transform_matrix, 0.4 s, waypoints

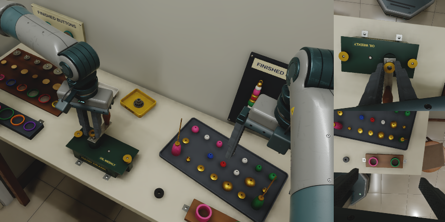R 523 -475 292, 0 0 -100, 0 -100 0, 128. L 483 -31 110, 0 0 -100, -36 93 0, 22. Camera 136 -455 822, 57 32 -76, 55 -83 7
right matrix: 1.000 0.000 -0.003 0.523 0.000 -1.000 0.001 -0.475 -0.003 -0.001 -1.000 0.292; gripper: 0.128
left matrix: -0.933 -0.360 0.002 0.483 -0.360 0.933 0.002 -0.031 -0.002 0.001 -1.000 0.110; gripper: 0.022

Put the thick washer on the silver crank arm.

right matrix: 1.000 0.000 -0.001 0.523 0.000 -1.000 0.000 -0.474 -0.001 0.000 -1.000 0.292
left matrix: -0.928 -0.372 0.002 0.483 -0.372 0.928 0.001 -0.030 -0.002 0.001 -1.000 0.098; gripper: 0.000
